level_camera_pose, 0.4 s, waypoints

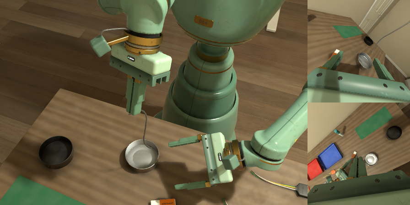R -38 475 370, -14 91 -39, -74 16 65, 2. L 59 664 341, -93 36 1, -13 -37 92, 90. Camera 1560, 0 78 63, 100 0 0
R491619342486591461426516565002 L515666335407536501487463592090

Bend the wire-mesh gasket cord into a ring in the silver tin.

R496616337486591460426517565000
